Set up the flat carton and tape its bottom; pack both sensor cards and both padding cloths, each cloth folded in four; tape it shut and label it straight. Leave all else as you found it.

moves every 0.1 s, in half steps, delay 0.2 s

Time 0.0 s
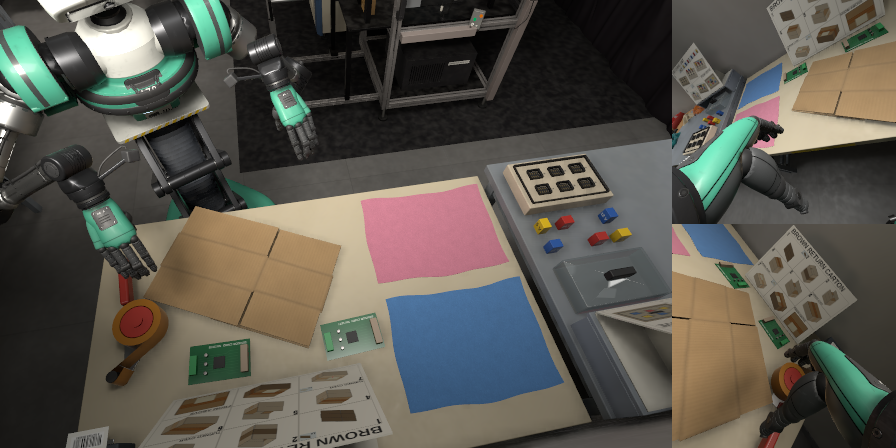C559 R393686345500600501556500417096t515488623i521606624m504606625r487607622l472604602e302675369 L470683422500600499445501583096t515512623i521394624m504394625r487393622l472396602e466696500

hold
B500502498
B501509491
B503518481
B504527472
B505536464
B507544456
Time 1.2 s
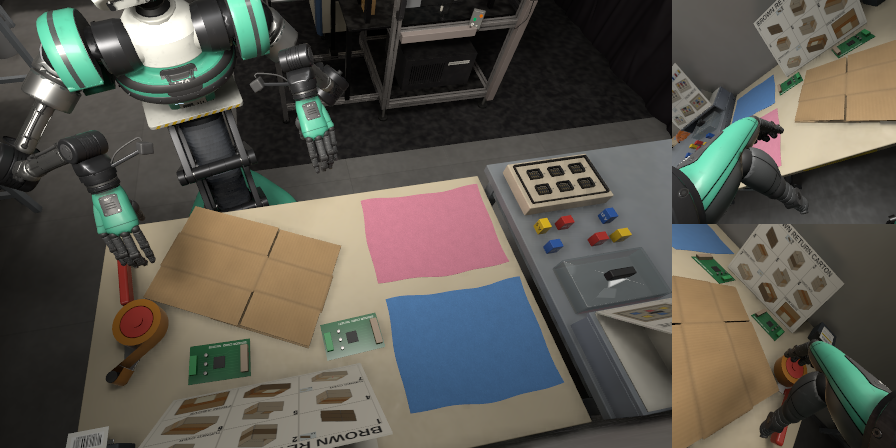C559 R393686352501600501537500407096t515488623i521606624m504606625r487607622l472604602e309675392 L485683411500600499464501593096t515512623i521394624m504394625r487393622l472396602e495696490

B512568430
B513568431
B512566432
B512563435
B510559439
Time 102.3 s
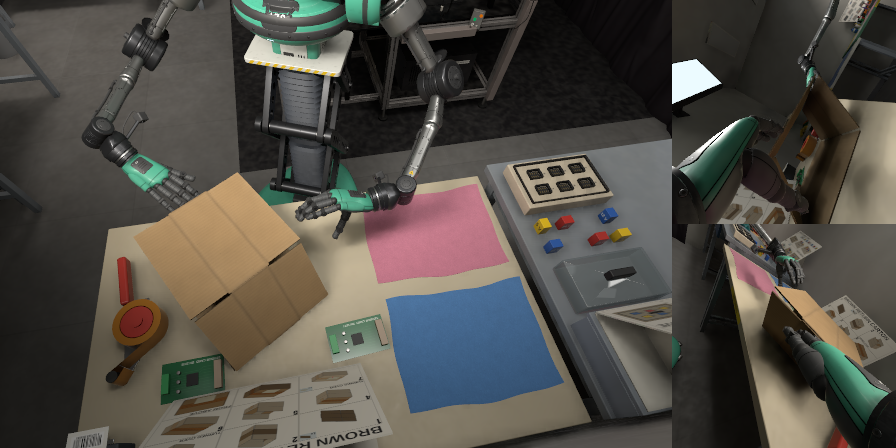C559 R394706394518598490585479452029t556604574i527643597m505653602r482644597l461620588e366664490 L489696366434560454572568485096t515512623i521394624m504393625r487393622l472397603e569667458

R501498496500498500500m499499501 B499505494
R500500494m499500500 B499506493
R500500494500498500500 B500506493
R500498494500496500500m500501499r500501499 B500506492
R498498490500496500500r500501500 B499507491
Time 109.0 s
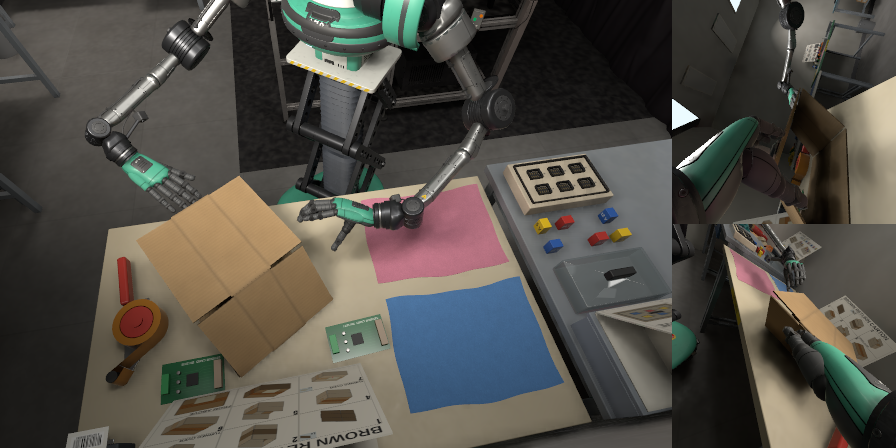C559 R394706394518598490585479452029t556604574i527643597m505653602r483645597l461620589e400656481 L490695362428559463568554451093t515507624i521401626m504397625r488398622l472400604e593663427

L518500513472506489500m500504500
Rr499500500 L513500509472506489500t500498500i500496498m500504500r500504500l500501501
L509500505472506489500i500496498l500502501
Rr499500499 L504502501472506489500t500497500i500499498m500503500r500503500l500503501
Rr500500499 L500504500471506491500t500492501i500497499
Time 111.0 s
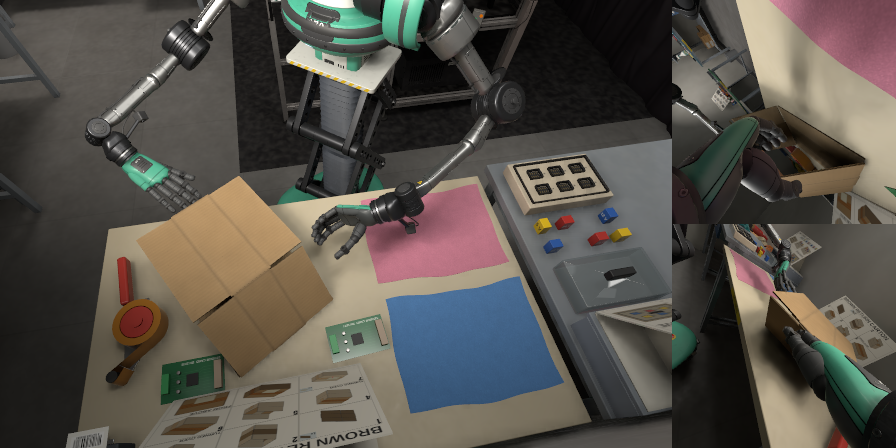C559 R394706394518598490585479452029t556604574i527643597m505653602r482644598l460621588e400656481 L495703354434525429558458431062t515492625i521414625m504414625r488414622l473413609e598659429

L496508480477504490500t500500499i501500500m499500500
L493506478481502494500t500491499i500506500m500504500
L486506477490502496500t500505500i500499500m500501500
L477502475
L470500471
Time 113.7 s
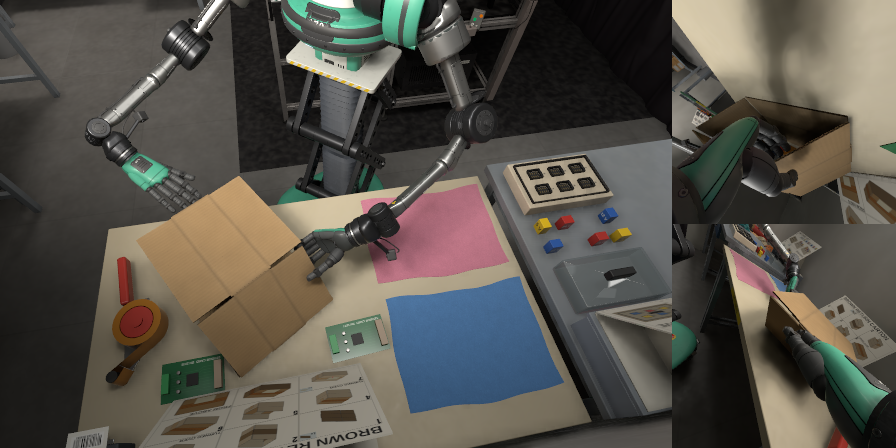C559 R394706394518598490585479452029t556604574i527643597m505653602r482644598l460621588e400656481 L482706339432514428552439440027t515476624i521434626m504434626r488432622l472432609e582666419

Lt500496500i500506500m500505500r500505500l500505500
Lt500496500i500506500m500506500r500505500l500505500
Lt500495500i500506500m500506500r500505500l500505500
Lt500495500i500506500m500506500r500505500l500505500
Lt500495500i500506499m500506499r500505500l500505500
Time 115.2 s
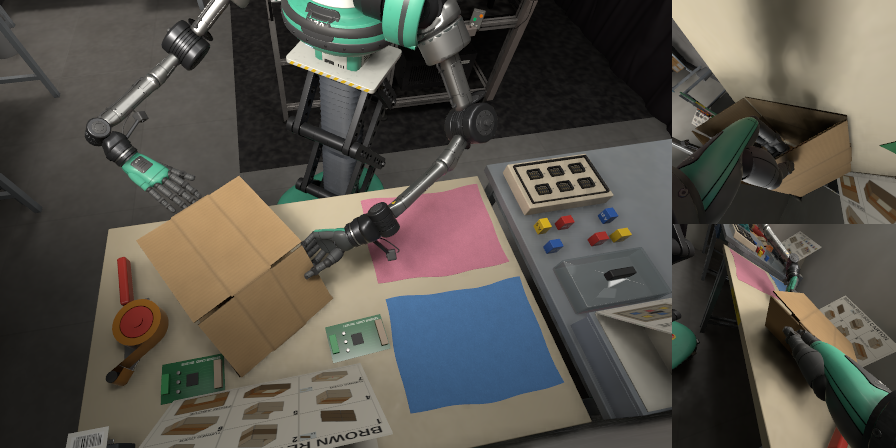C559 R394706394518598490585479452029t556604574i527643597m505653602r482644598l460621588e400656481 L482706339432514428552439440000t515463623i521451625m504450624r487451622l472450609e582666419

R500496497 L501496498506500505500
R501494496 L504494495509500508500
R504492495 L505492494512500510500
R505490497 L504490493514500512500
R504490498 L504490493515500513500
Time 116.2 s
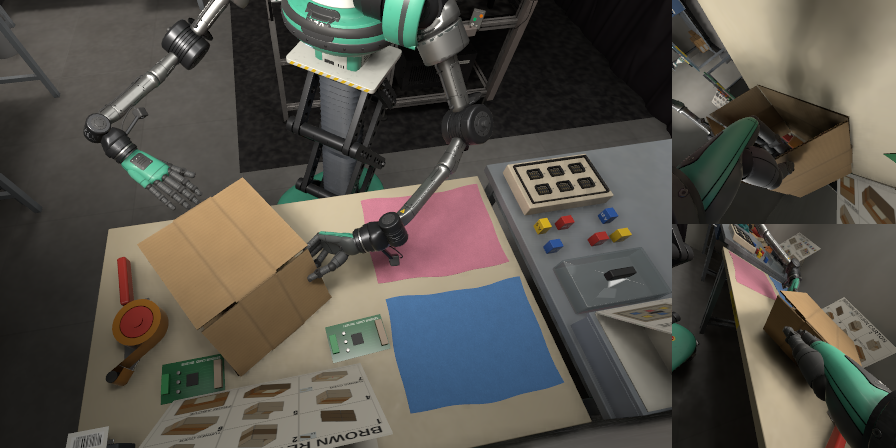C559 R395702395518598490585479452029t556604574i527643597m505653602r482644598l460621588e399656482 L484703336430516430559458431000t515463624i521451625m504451624r487451622l472450609e580668419

R508494528 L508494491517500514500
R510498528 L507496492515500513500
R512500529 L507496492514500515500
R518500529 L508496491514500515500
R520500528 L508498491515500513500
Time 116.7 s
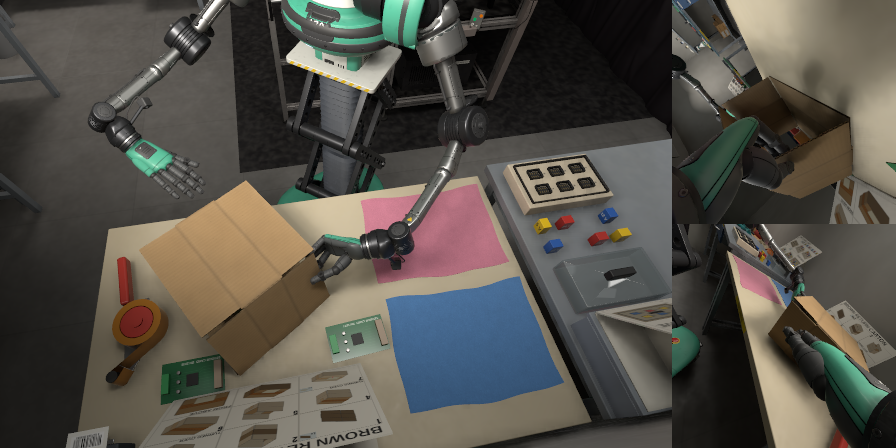C559 R397701401518598489585479452029t556604574i527643597m505653602r482644598l460621588e398659490 L486701334428517432563474427000t515464624i521452625m504451624r487451622l472450609e578668418

R523500528 L505498491515500513500
R523500528 L505498491517500514500t505464481r502508496
R526500525 L507500492515500513500
R527500524 L507500492514500512500
R524500518 L505500494512500510500
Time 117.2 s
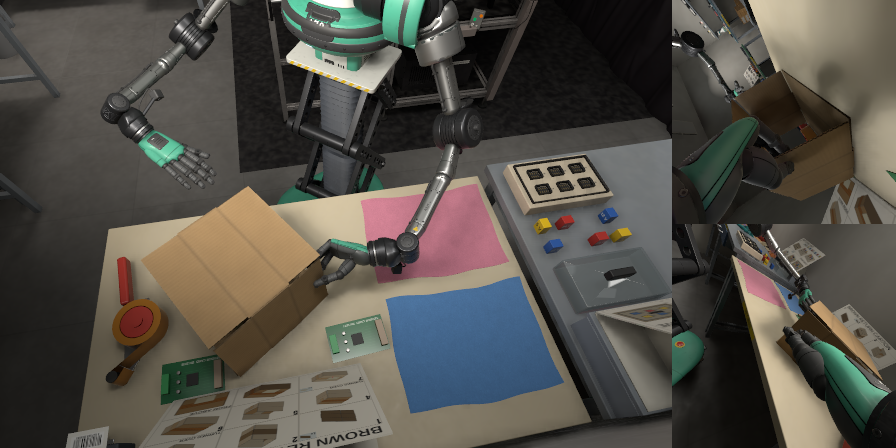C559 R403701409518598489585479452029t556604574i527643597m505653602r482644598l460621588e398662500 L488700332426517435565490424000t515464624i521452625m504451624r487451622l472450609e574669417

R518500513 L503502497509500508500
R512500508 L501502498507500504500
hold
hold
hold
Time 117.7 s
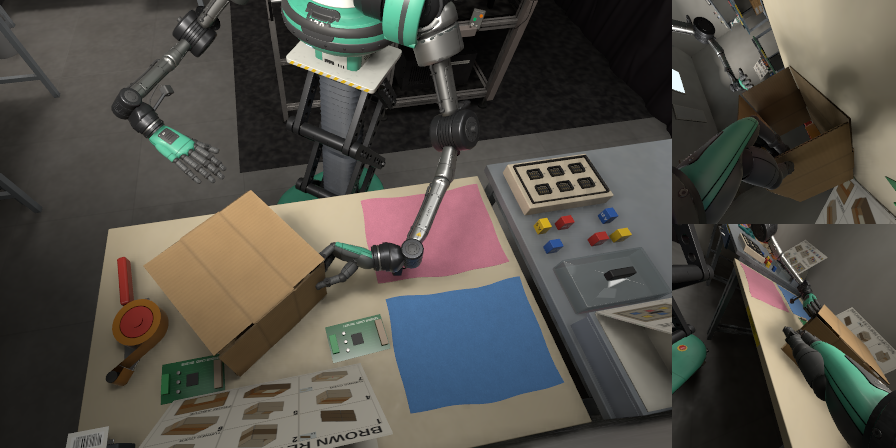C559 R408701413518598489585479452029t556604574i527643597m505653602r482644598l460621588e398664506 L489700331425517436565500424000t515464624i521452625m504451624r488451622l472450609e572670416

Rt503498501i500499502l500500499
Rt518481511i498491510m499494506r500498502
Rt521452530i496479519m499479516r502489510l501500500
Rt500425543i495470522m499469519r503481516l505496505
Rt457410540i496472517m500462516r504475517l508493507
Rt441429521r503476514l508491508
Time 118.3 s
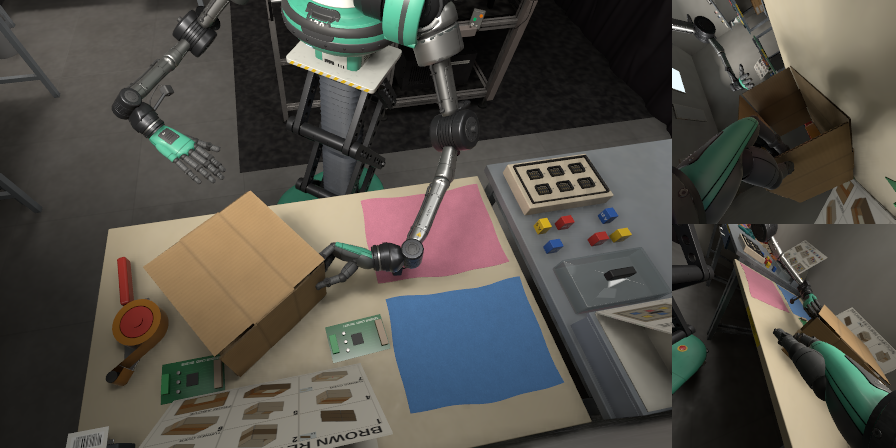C559 R408701413518598490585479452038t572586586i525634607m504645610r483641601l461619590e398664506 L489700331425517436565500424000t515464624i521452625m504451624r488451622l472450609e572670416

Rt458462506m500486503r502481508
Rt483481497l503495504
Rt491492498l502495503
Rm500499500
hold
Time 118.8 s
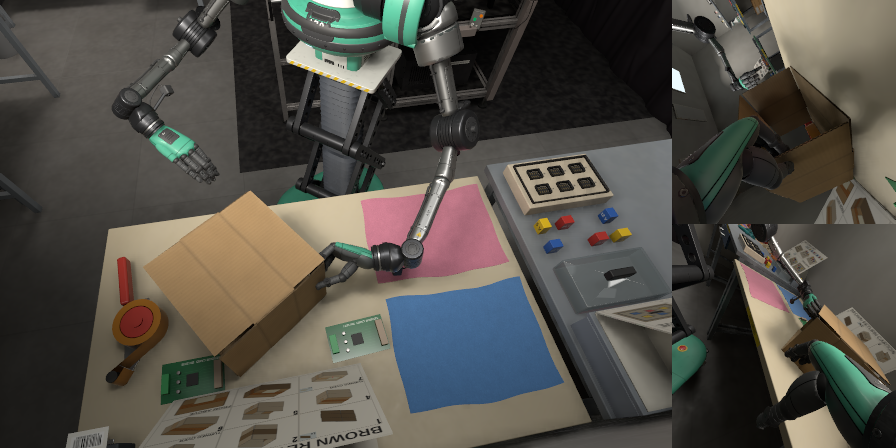C559 R408701413518598490585479452096t521492625i521606624m504607625r487608621l470608600e398664506 L489700331425517436565500424000t515464624i521452625m504451624r488451622l472450609e572670416

Rt499502500i500497501m500497500r500497501l501497502 Lt505465482i498520489m501507497
R510498498497502503500t500501500i500499500m500499500r500499501
R524496494492502509500t500502501i500497501m500497500r500497500l500497502
R540494490485504514500l499500500
R552492486483506517500t500503501i500497501m500499500r500500499l500502499
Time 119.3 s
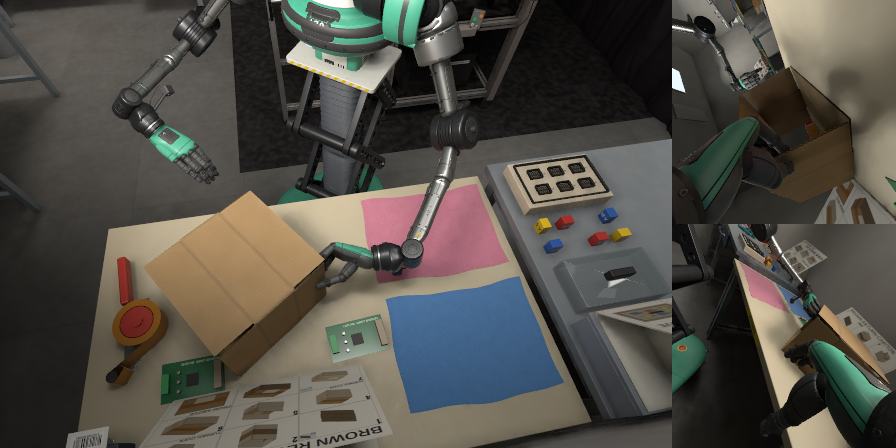C559 R408701412517598489585479451096t515490623i521604625m504605625r487605622l472602603e398664506 L489700331425517436565500424000t515464624i521452625m505451624r488451622l472450609e572670416

R558490485480508520500m500498500r500498500l500500501
R558492485479508521500t500503500i500498500m500499500l500501499
R557494483477508520500t500502500i500499500r500495500l500497502
R554494483479508519500t500511502i500494501m500497500r500495500l500496502
R551494484479506519500t500503500i500497500r500497500l501500500
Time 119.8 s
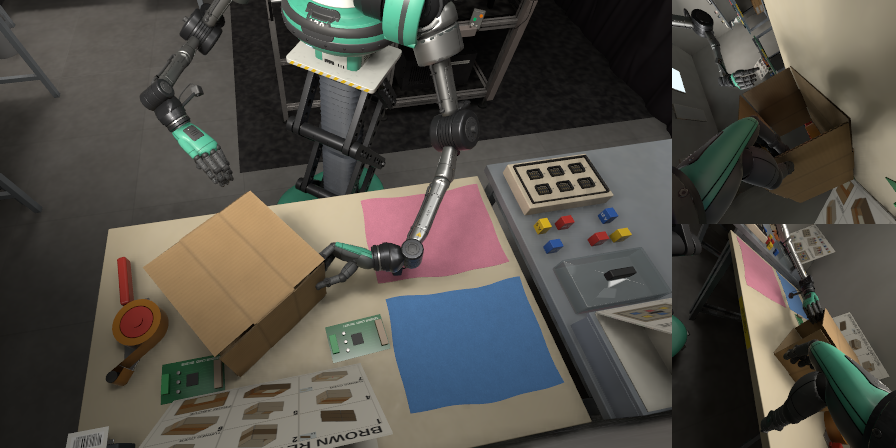C559 R420699408501596474585486449094t515493624i521601625m504602625r487602621l472602604e401666512 L489700331425517436565500424000t515464624i520452625m505451624r488451622l472450609e572670416

R550496485479506521500t500502500i500496500m500495500r500497500l500499500
R548498484479508521500t500500499i500498499m500495500r500497500
R546498484477508520500t500505500i500498500m500498500r500495500l500494503
R541498483479506519500t500499500i501500500m500499500r500499500
R539500483480506520500t500501500i500498500m500499500r500497500l500495503
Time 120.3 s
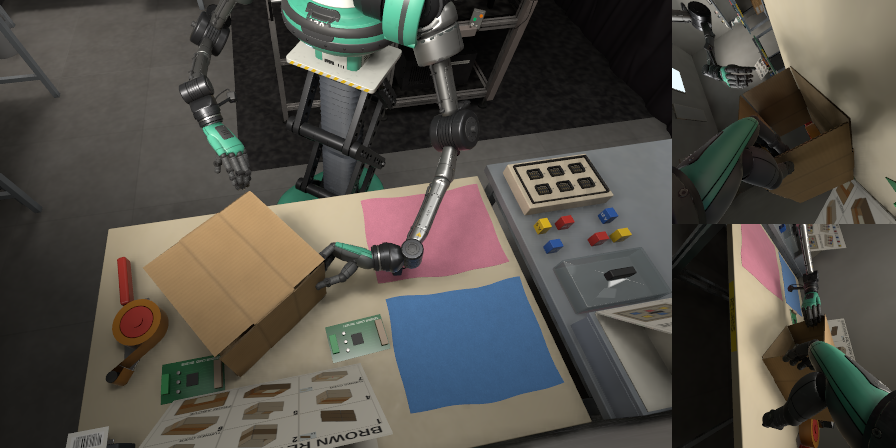C559 R433697403481588457583491446083t515498625i521595625m504597625r487597621l472599604e406671516 L489700331425517436565500424000t515464624i520452625m505451624r488451622l472450609e572670416

R536502483479508521500t500513500i500492500m500495500r500497500l500497502
R533502484479508521500t500502500i500497500m500497500r500496500l500497501
R532504485479508521500t500502500i500497500m500495500r500497500
R530506484477508523500t500502500i500497500m500498500r500497500l500498501
R529508485475508523500t500498499i500500499m500499500r500499500
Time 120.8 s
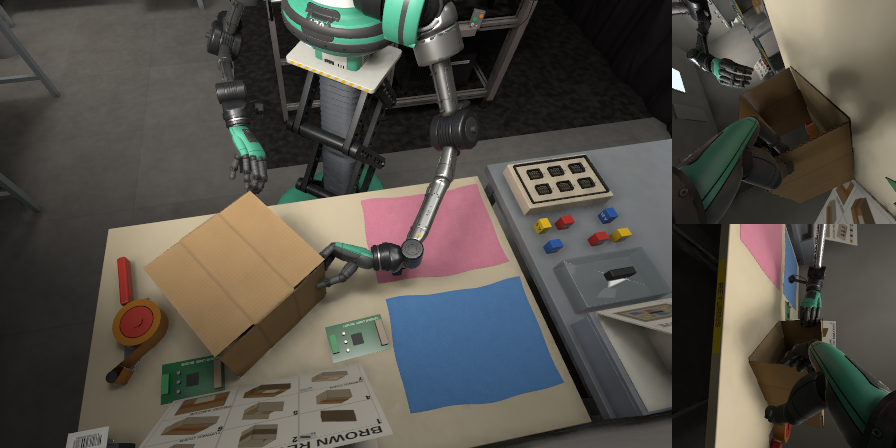C559 R442697398463574444581496441069t515507625i521589625m504593625r487591621l472592608e416677516 L489700331425517436565500424000t515464624i520452625m505451624r488451622l472450609e572670416

R527510487475508523500t500502499i500498500m500495500r500497500l500497501
R527512487476508524500t500506500i500495500m500496500
R526510485476508524500t500501500i500498500m500499500r500499500
R524512484476508524500t500502500i500498500m500497500r500498500l500498500
R520512483476510524500t500508500i500496500r500496500l500497500
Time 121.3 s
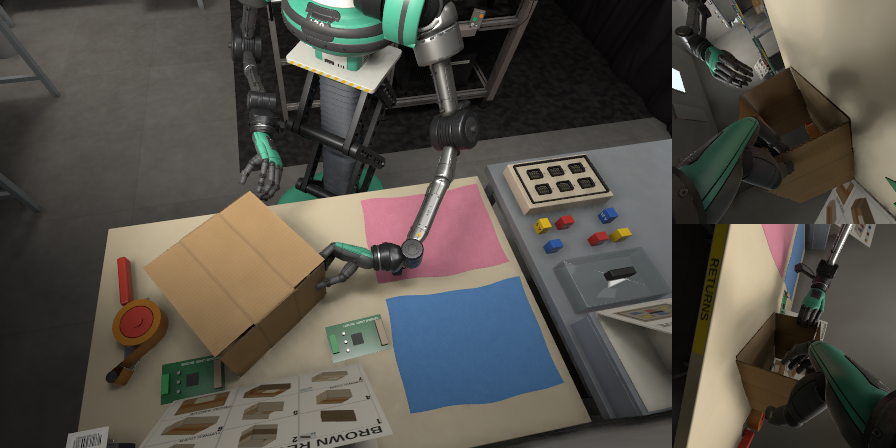C559 R448698394445551434576499436065t515507624i521587625m504588625r487588621l472589609e432683519 L489700331425517436565500424000t515464624i520452625m505451624r488451622l472450609e572670416

R516512482476510524500t499500500i500499500m500499500r500499500l500499500e578506507
R513510482477508523500t500501500i500499500m500499500r500498500l500499500e572502502
R507508480481504518500t500498500m500498500e556500493
R500506476488502511500e530500484
R485504471m500498500e490504472
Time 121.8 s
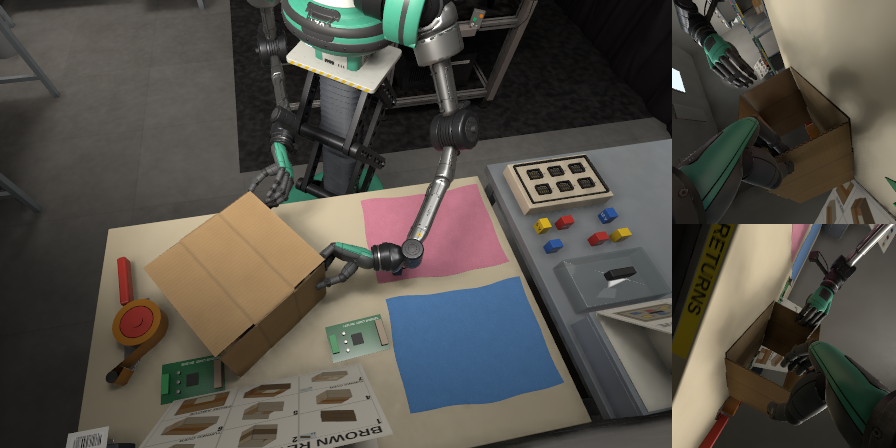C559 R453699389432524431571500429058t515511624i521583625m504586625r487585621l472586609e452686521 L489700331425517436565500424000t515464624i520452625m505451624r488451622l472450609e572669416

R471502467499502502500e458504463
R461502466e441504462
R459500467e439500463
R466502475e448498471
R475500481e460496479
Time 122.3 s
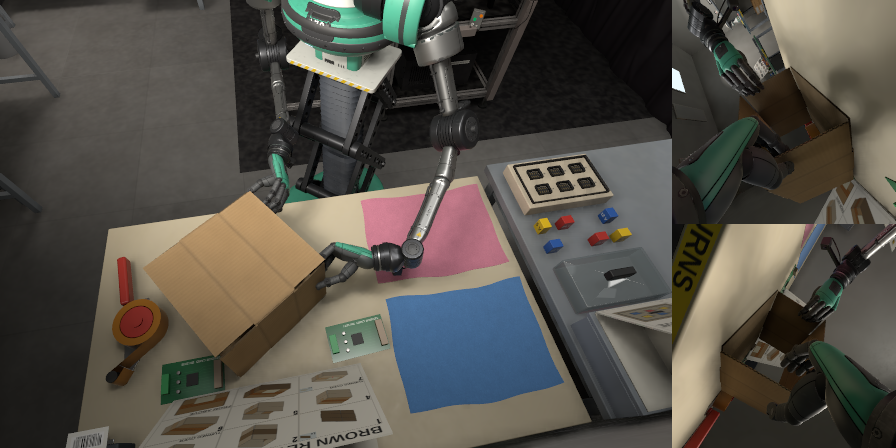C559 R448700382429517431570500428057t515511624i521583625m504583625r487584621l472585609e449686514 L489700331425517436565500424000t515464624i520452625m505451624r488451622l472450609e572669416

R485500490
R493500496
R498500499 Lt506466483i498519490m500507496r502509495l502504499
hold
Rt500501500i500499500m500499500r500499500
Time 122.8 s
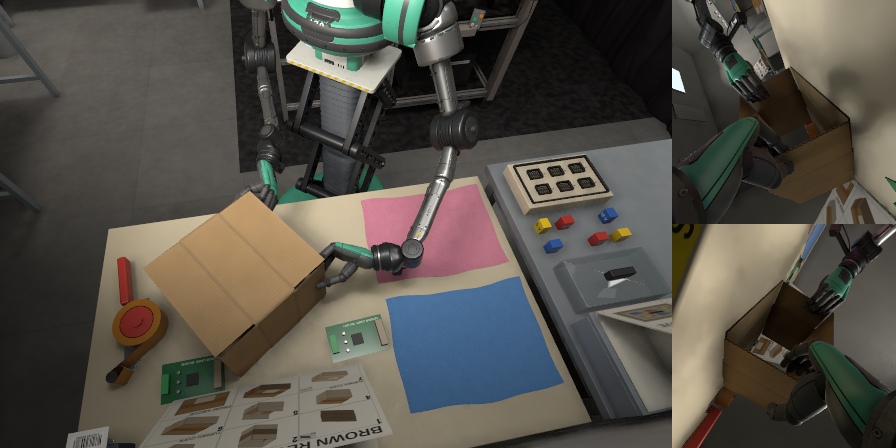C559 R443701378429517431570500428057t515511624i521583625m504583625r487584621l472585609e441686510 L489700331425517436565500424000t515464624i520452625m505451624r488451622l472450609e572670416

Rt500505500i500495500m500495500r500495500l500496500 Lr501507496
hold
Rt500504500i500495500m500495500r500495500l500496500
Rt500504500i500495500m500495500r500495500l500496500 L500504500502500501500
Rt500504500i500495500m500495500r500495500l500496500
Rt500504500i500495500m500495500r500495500l500496500
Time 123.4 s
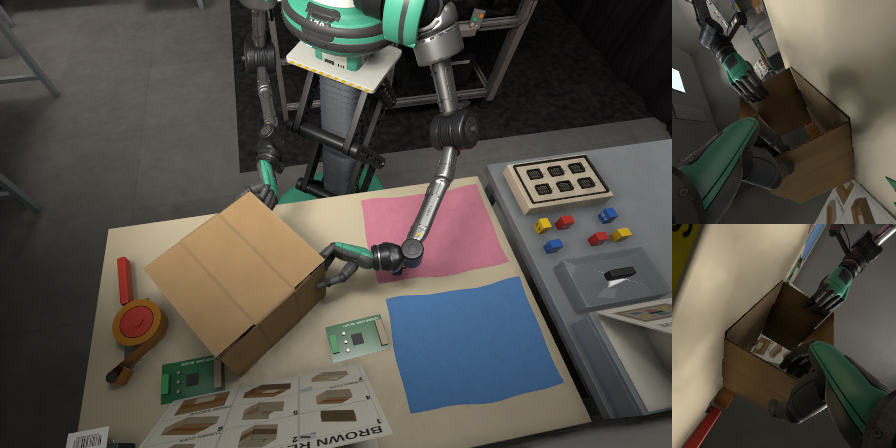C559 R443701377429517431570500428048t515515625i521578625m504578625r487579621l472581609e441686509 L489700331425517436565500424000t515464624i521452625m504451624r488451621l473451610e572669416

Rt500504500i500495500m500495500r500495500l500496500
Rt500504500i500496500m500495500r500495500l500496500
Rt500504500i500496500m500495500r500495500l500496500
Rt500505500i500496500m500495500r500496500l500496500
Rt500505500i500496500m500495500r500496500l500495500
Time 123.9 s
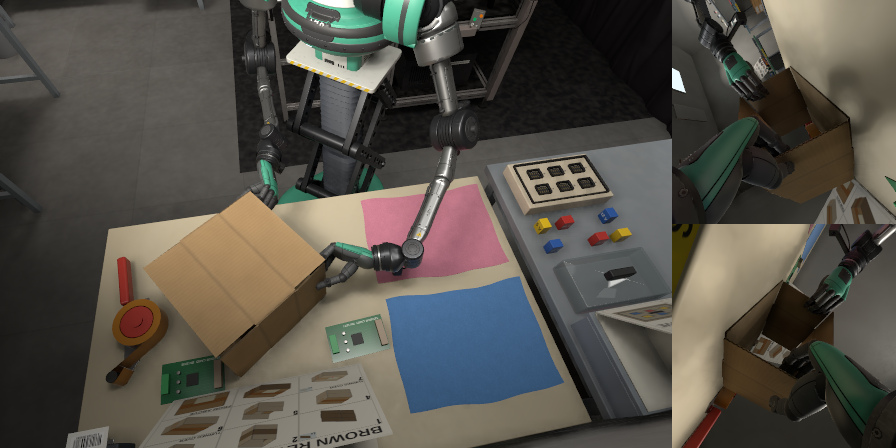C559 R443701377429517431570500428034t515521625i521571625m504570625r487571621l472575609e441686510 L489700331425517436565500424000t515464624i521452625m504451624r488451621l472451610e572670416

Rt500505500i500496500m500495500r500496500l500495500
Rt500505500i500496500m500495500r500496500l500495500
Rt500505500i500495500m500495500r500496500l501494500
Rt500505500i500495500m500495500r500496500l501494500
Rt500505500i500495500m500499500r500496500l500494500
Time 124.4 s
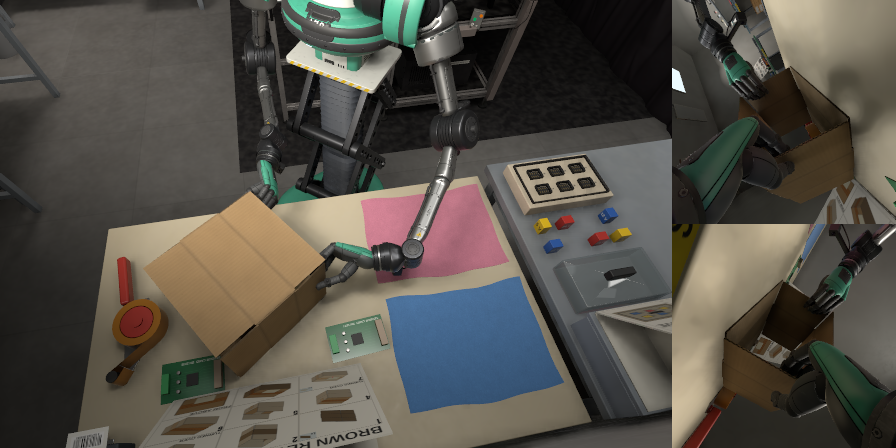C559 R443701377429517431570500428020t515528625i521565625m504562625r487564621l472568609e441686510 L489700331425517436565500424000t515464624i521452625m504451624r488451621l472451610e572670416

Rt500505500i500495500r500495500l500494500
Rt499505500i500497500r500495500l500494500
Rt499505500i500500499r500495500l500494500
Rt500505500i500501500m500501500r500498500l500495500
Rt500506500i500501500r500501500
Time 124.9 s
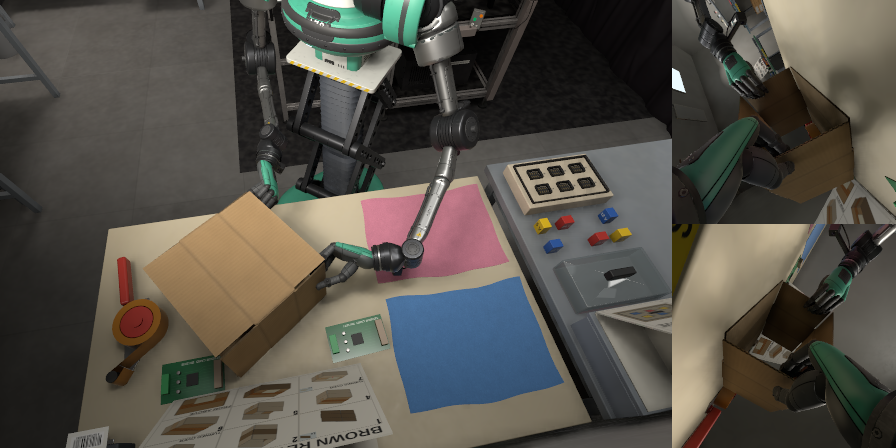C559 R443701377429517431570500428009t515536625i521559626m504560626r487558622l472558610e441686509 L489700331425517436565500424000t515464624i521452625m504451624r488451621l472451610e572670416

Rt500503499i500498500m500498500r500499500l500501499
Rt501513494i500491497m500494498r500498499l501500499
Rt503527486i499484494m500490496r501496498
Rt505536479i499479491m500489495r501494498l501498500
Rt505534480i499480491
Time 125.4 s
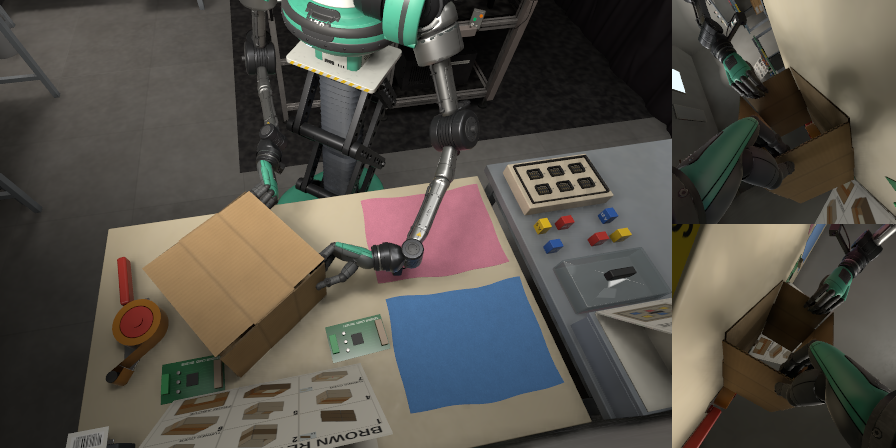C559 R443701377429517431570500428001t515542624i521558625m504559625r487557622l472555609e441686509 L489700331425517436565500424000t515464624i521452625m504451624r488451622l472450610e572670416

Rl500498499
Rl500498499
Rr501494498
hold
hold
R499488502 L502492501
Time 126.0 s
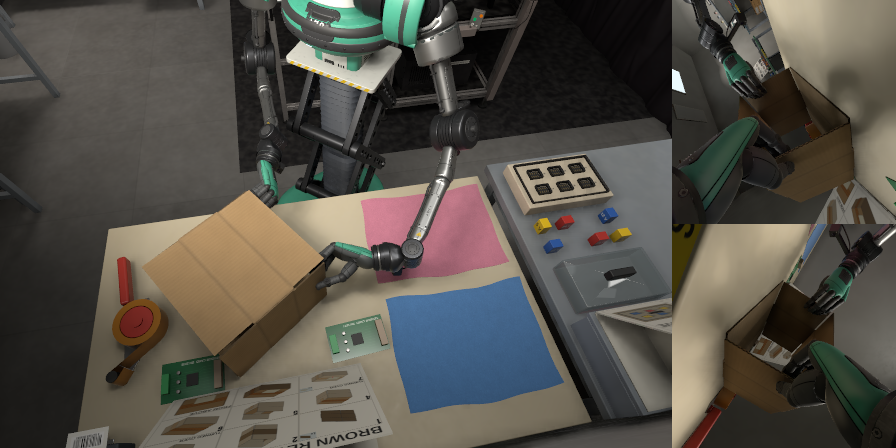C559 R443701377429517431570501428000t514544623i516556625m503556624r488556622l472554609e441686509 L489700331425517436565499424000t515464624i521452625m504451624r488451622l472450610e572670416

R499478502498498499500 L505482504503498500500
R500466506498496499500 L506468508502496501500
R503460508500496500500 L509458514502496501500l502504498
R505454512498496499500i503480491l499499500 L514452517502496501500
R506454511500496497500 L514454517503494500500
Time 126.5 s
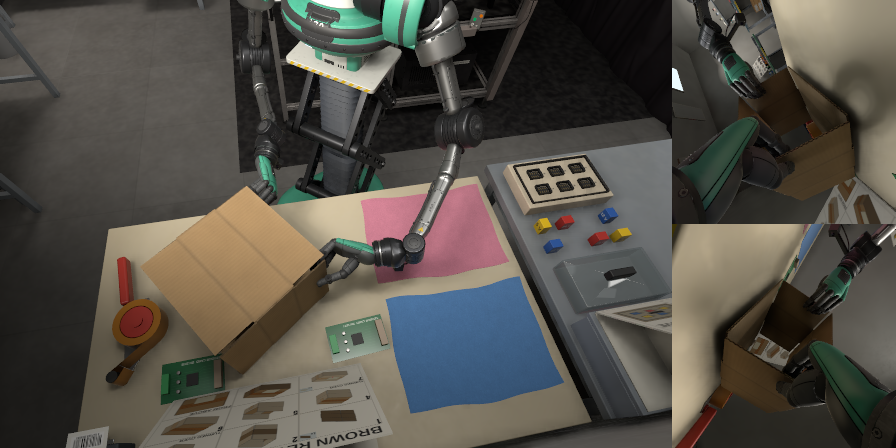C559 R443696378431518430571500430000t514544623i517556625m503556624r488556622l472554609e437685510 L489696332427518434567499425000t516464624i522452625m504451624r488451622l473450610e575669418

R502454510505496494500 L513456519507494498500e537486516
R501456508508494491500t504533481i499482492 L511454518510494495500e539480510
R501456508509494489500 L513454519511494494500e542472507
R502458510511494491500 L514456520511494494500
R506456511511494491500i494484492m501492496r500494497l501499500 L517456520511494494500
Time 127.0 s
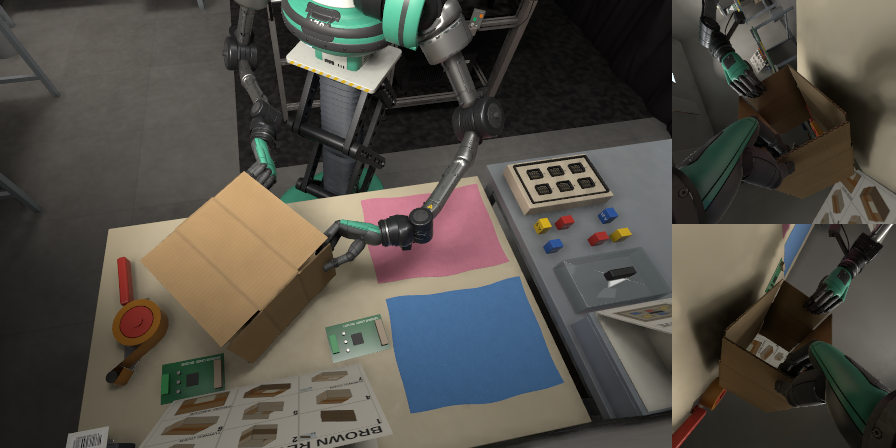C559 R444685381435524428575500433000t517544623i525556625m503556624r488555622l471554609e427682509 L493684337431524432570500429000t516464624i522452625m504451624r488451622l473451609e586665421

R506460511511494491500 L517458520511494494500
R503460508512494489500 L514460520512494492500
R500462506513494488500t503533481i499481491l502498499 L511462518515494492500
R499462504515496486500 L508462512516494490500
R499464502516496488500 L506466508518494489500
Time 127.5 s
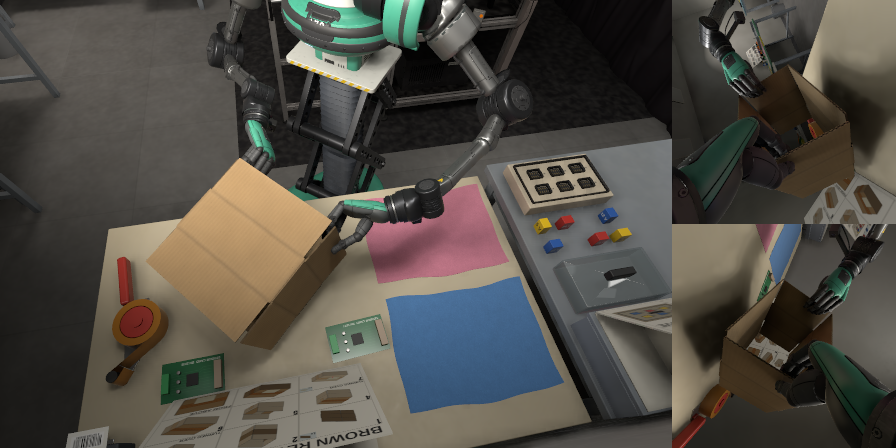C559 R446675383442537427578501438000t516544623i519557625m504556624r487556622l471555610e417678504 L497674342437537431574501433000t516464624i522452625m504451624r488451622l473451609e598654421

R497464500516496488500 L506466505516494490500
R498466499517496486500 L506468508518494492500
R498468499517496486500 L506466508519494490500
R498470499516496485500t503532481l501498499 L505468507519494490500
R497472497515496486500 L503470505519494490500
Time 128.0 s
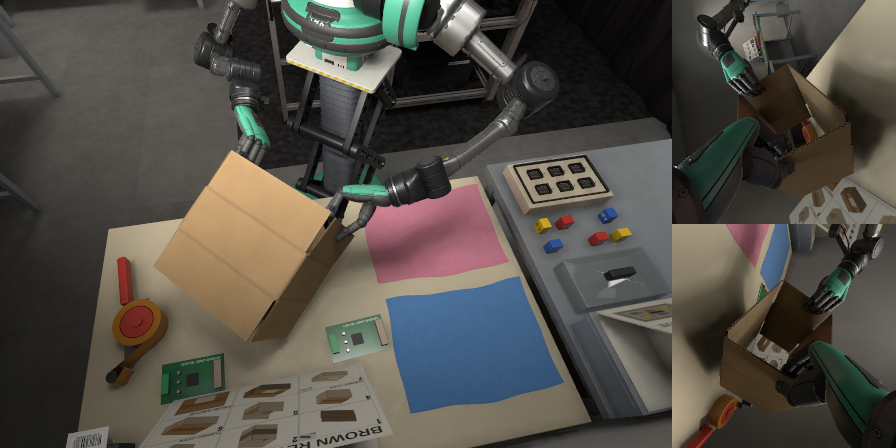C559 R446667384450554432581501442000t515544623i519556625m504556624r487556622l472554609e411672496 L499667345446554435578502437000t516464624i522452625m504451624r488451622l473451609e603639416

R497474497516496488500 L505472504519494490500
R495476496517496486500 L505474504516494490500
R495478496517496486500 L503476503516494490500
R497480495516496488500 L502480501519494490500
R497480492518496489500 L501482498521494491500
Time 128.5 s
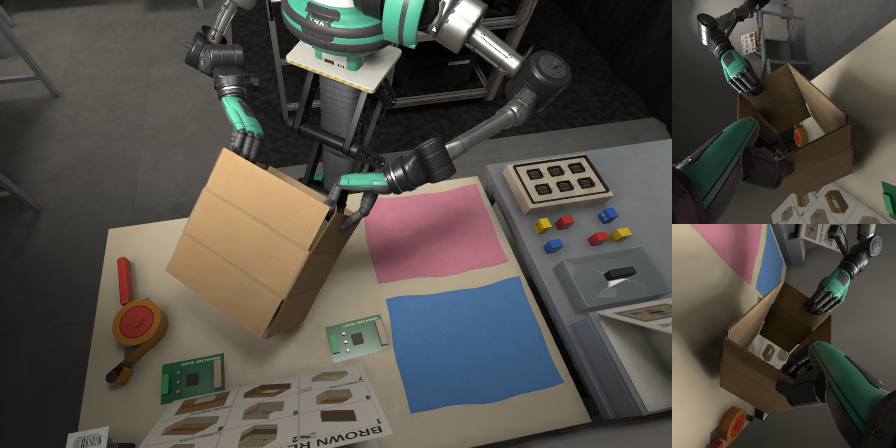C559 R446661383461569439584500446000t515544623i519556625m504556624r487556622l472554609e408668487 L501660347455569443581503441000t516464624i521452625m504451624r488451622l473451609e604630412

R497482492518498489500t502532482i501480491 L501484498521496491500
R498484490518498489500 L501486496518496492500
R498488490518498489500 L501488496518494492500
R498486490519496487500i500481492 L503488497519494490500m500508495l501504498
R496488489518496489500 L501488496521494491500
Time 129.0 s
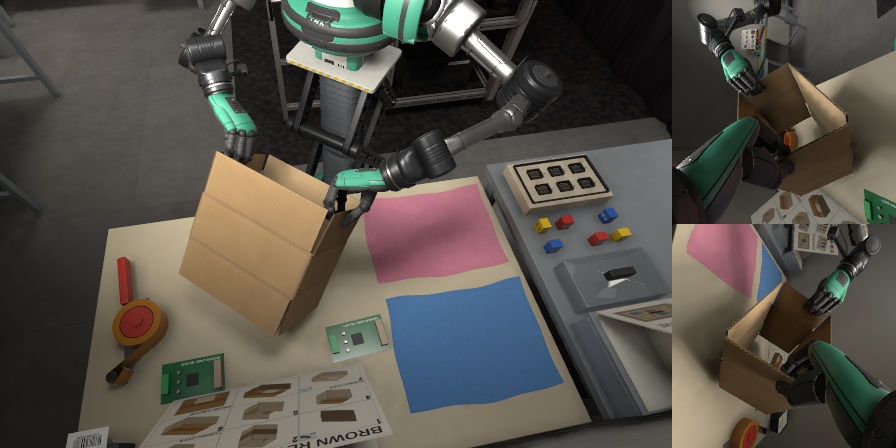C559 R445657381470581450586501449000t515544623i520556625m504556624r487555622l472554609e408663478 L501657347464581454583504444000t516464624i521452625m504451624r488451622l473451609e599632407

R495488488518498489500i497483492 L500488494521494491500
R495492488518498489500t501534481i491487494m501493497 L500490494519494490500
R495492488518496489500 L500492494519494490500
R493492486518496489500t502533481i495484493l501497499 L498492493518494492500
R493492483519498490500i497482492 L497492492518494492500
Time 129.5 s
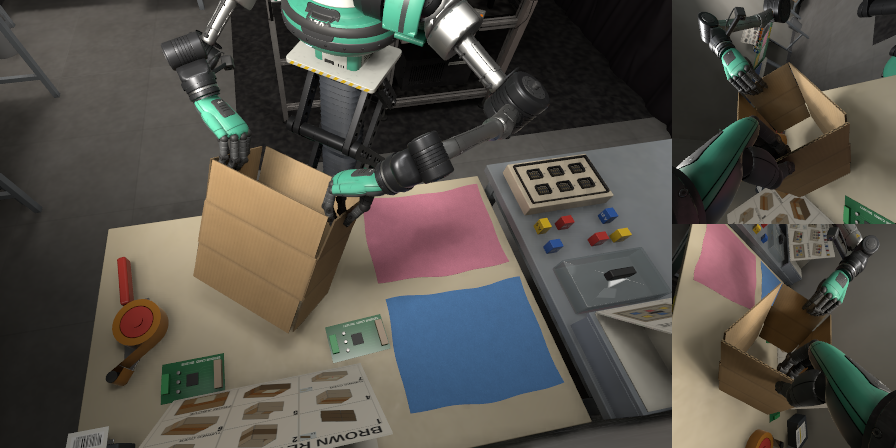C559 R445655379480591464588500453000t515543623i523556625m504556625r487556622l472555609e409657470 L502655346475591468585506448000t516464624i521452625m502452623r488452621l472452608e591634401

R493496483519498490500 L496494489518494492500
R494498482519500490500e502470473 L496498486521494491500
R494498482518500489500t504532481i502481491m500492496l503497499e494462476 L495500485521496491500
R493498481518500489500e490458478 L495500485519496490500
R492500482519500490500e493456478 L495502485518496492500
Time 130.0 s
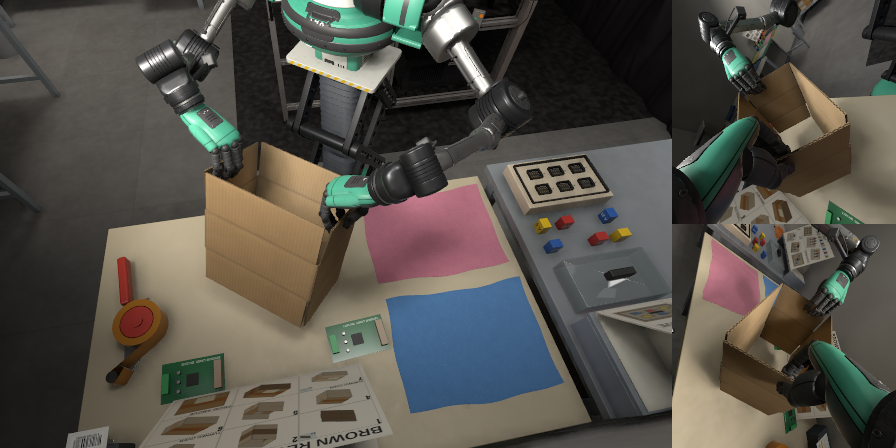C559 R444654375489597480590501456000t513543623i517556625m504556625r487556622l471555609e411650462 L502654344484597484588507452000t515464624i521452625m502452623r488452621l472452609e583635395

R492504482519500490500e496458478 L496506483518496492500
R493506481519500490500e501458477 L496506483519496490500
R491508479519500490500e512464474 L494508482519496490500
R491510479519500490500e522468472 L494510482521496491500i497519490m503508495r501506497l501502499
R491510479519500490500 L494512482519496493500
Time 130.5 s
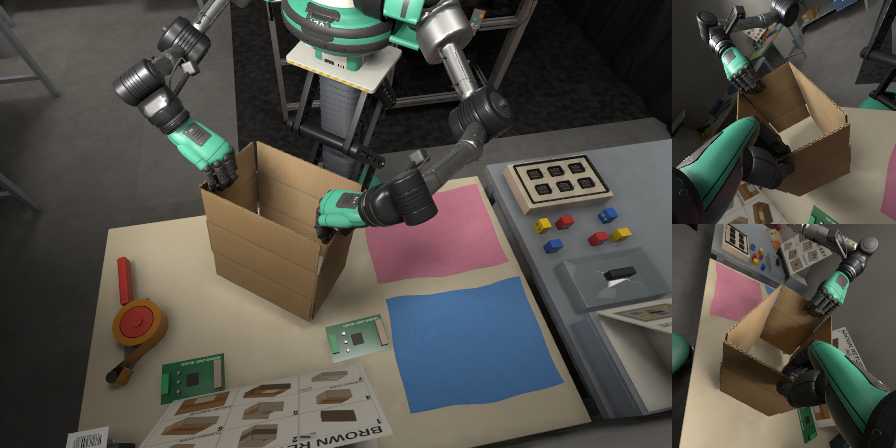C559 R442655370498600498590500457000t513543623i517555624m504556624r487556621l471554609e409639456 L501655340493600501589507454000t515464624i521452625m502452623r488452621l472452608e571634390

R493510481516500490500 L493510483517496493500
R493510483514502493500t506533482i503481491l502497499 L493510486514496491500m500507496
R495508488510502495500 L495508490511496494500
R495506493508500497500 L497506495507498495500
Ri500483492l501497499
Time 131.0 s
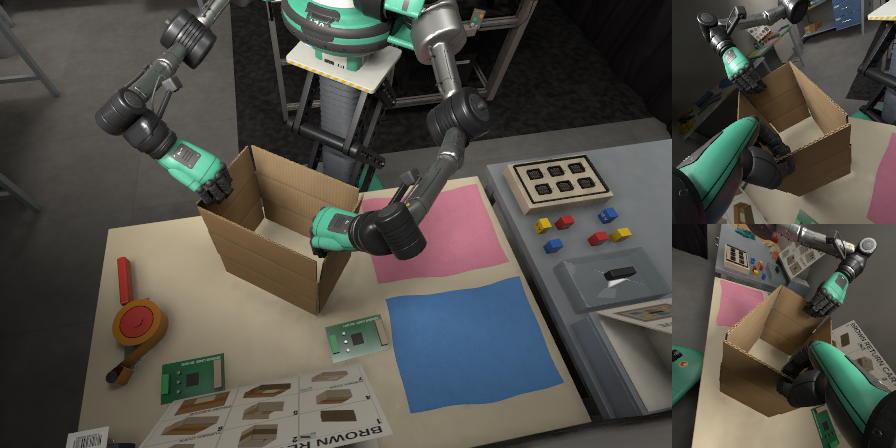C559 R440658366506599513591500458000t514543623i519555624m504556624r487555621l471554609e417630448 L499659336500599516590507457000t516464624i521452625m506451623r488451621l473452609e559631386

L501500498501498498500
R500498500
L500498500
hold
hold
R500498503
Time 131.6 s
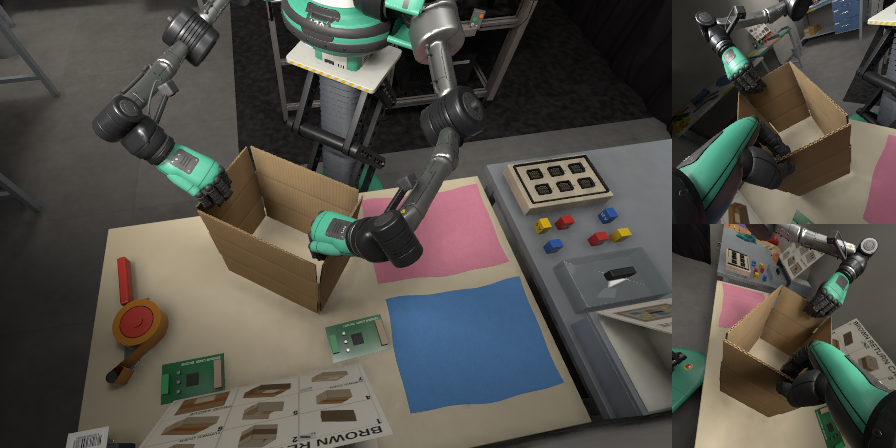C559 R440659365508598516591500459000t514543623i519556625m504556624r487555621l471554609e419627446 L499659336501598519590507457000t516464624i521452625m506451623r488451621l473452609e555629385

R502498507i501482492l501498500
R504498511 L500498500500496500500
R504500511i499484493 L498498499
R505500512i494488495m500494497l499499499
R505498512
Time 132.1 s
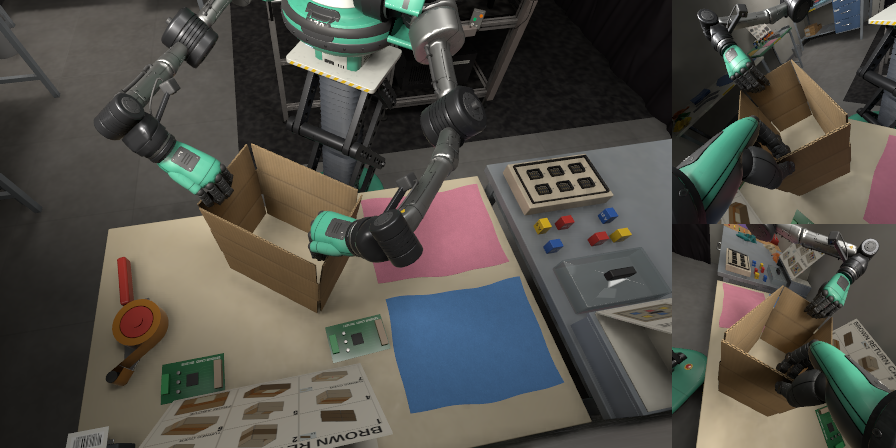C559 R441659367507599515591500458000t516542624i527554625m504555624r487555621l473554609e418629447 L499659336501598519590507457000t516464624i521452625m506451623r488451621l473452609e555630385

R505498512i497485493l500499499
R505500512t505532482i498482492m501492497l501497499 L497498500
R504500511 L497498500500496500500
R505498510
R506498511500500500500
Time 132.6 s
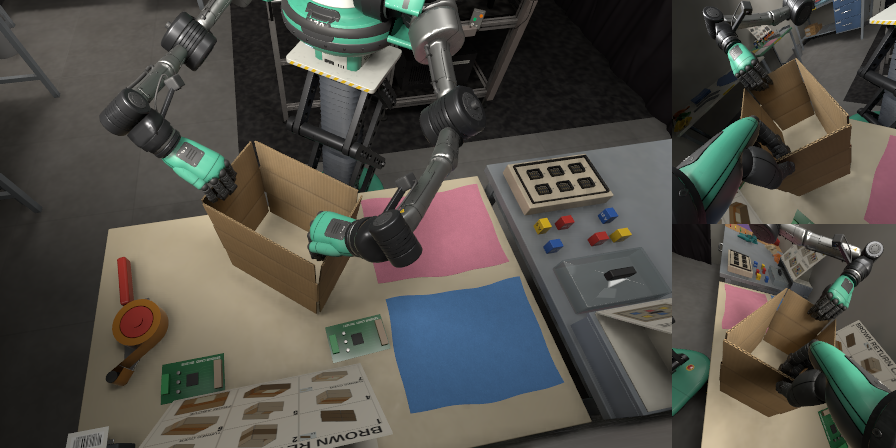C559 R442659369507599515591500459000t514543623i522556625m504556625r487555621l472554609e416632449 L498659336501598519590507458000t516465624i521453625m506451623r488451621l473451609e555629385

R506498511e488504508
R506498511e486502509
R505498512e488504508 L498498499
R505500512e488506508 L498500499500496500500
R505500510500500500500
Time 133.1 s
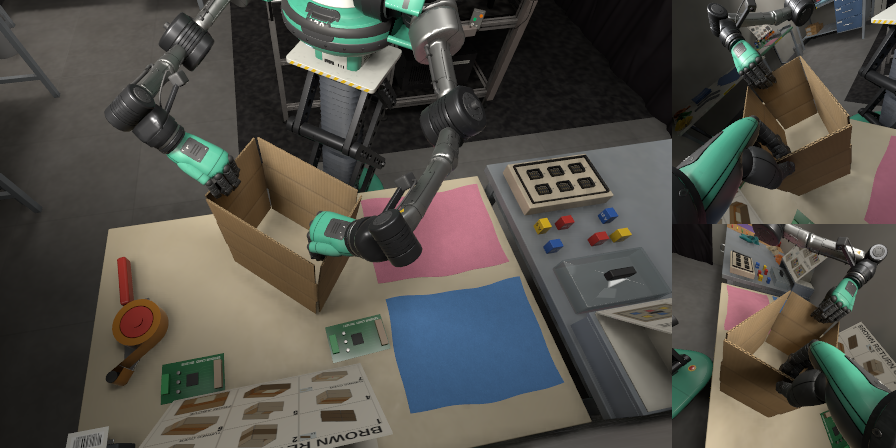C559 R443659372507599516591500459000t514543623i521556625m504556625r487555621l472554609e414634451 L498659336501598519590507458000t516465624i521453625m506451623r488451621l473451609e555629385

R505500510 L500498500
R506498511 Ll502503499
R506500511 L497498500
R506498511
R506498511e489500506 L497498500500496500500
